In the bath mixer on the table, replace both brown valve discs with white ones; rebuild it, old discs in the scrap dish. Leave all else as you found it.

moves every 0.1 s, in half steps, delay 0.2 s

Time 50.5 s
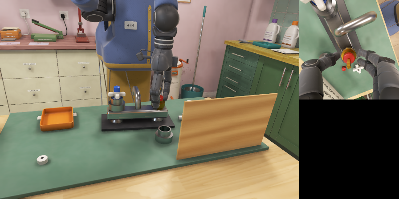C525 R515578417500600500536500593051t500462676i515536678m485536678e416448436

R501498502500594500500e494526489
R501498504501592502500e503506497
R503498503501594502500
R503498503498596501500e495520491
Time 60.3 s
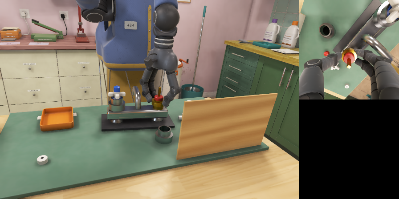C525 R515577417500600500425500566037t500468676i515528678m485528678e423435443

R503466503e478512493
R501444504e478498504
R501428504500502500500e483476519
R507422512500510500500
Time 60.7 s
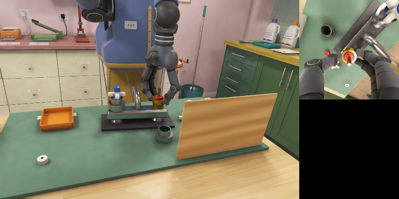C525 R515573417500600500425500566037t500468676i515528678m485528678e419435444

R514434527500518500500t500515496m500489497
R524464542501524502500t500517495i500489497m500488496
R531498557501530502500t500518494i500488496m500486495
R538534569500536500500t500519494i500487496m500485495
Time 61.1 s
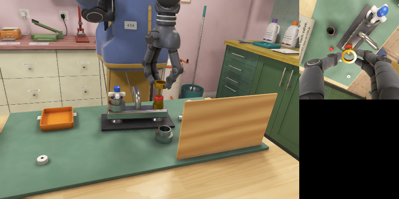C525 R516560420501600500430501571037t500468676i515528678m485528678e417430448

R538560575500542500500e538540469
R537576574500546500500e547548466
R535584568500546500500e548558461
R530590559502544499500e545566460
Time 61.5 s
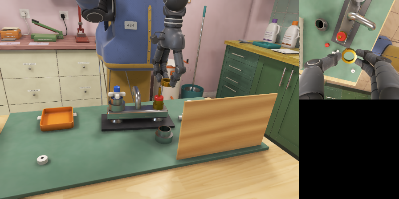C525 R523565433500600500451500587037t500468676i515528677m485527678e424433444

R524590549502540499500e541568462
R516578532500528500500e531560468
R509560518499514498500e519550476
R503538508e507532485
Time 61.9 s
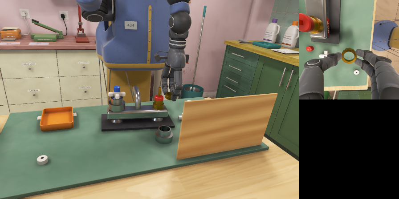C525 R530587446499600500484500599037t500468676i515528677m485527678e437449435

R499522504
R501508502500500500500t500517494i500489497m500487496
Rt500513496i500492498m500490497
Rt500515496i500490498m500489497
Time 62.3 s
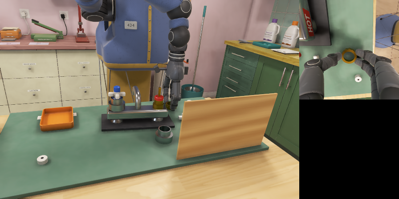C525 R530595447500600500487500599037t500468676i515528677m485527678e438453433

Rt500517495i500488497m500487496
Rt500514496i500490497m500489497
Rt500504499i500497499m500496499
R503498501t500499500i500501500m500501500
